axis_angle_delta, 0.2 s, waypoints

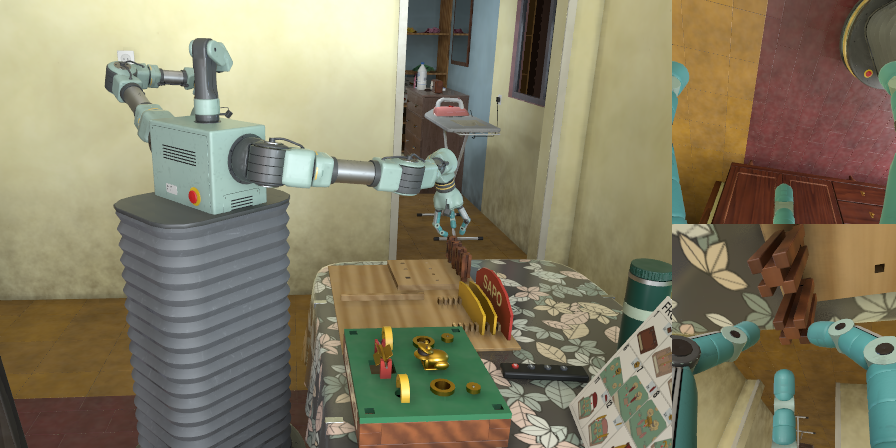R 713 -332 140, 32 -6 -95, -3 100 -7, 42, tips 0 -29 147, 25 15 147, -25 15 147. L 361 503 338, 0 0 -100, 0 -100 0, 142, tips 0 82 147, 71 -41 147, -71 -41 147. Base. Camera -886 -1298 737, 70 65 -30, 68 -73 1

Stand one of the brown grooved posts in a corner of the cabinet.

right position: 0.0 -0.1 -4.0; rotation: 0.40 0.28 0.87 0.8; gripper: 4.2; thumb: 0.0 0.0 0.0; index: 0.0 0.0 0.0; middle: 0.0 0.0 0.0
left position: 0.0 -0.1 0.0; rotation: 0.59 -0.77 -0.23 0.1
base: 0.0 0.0 0.0
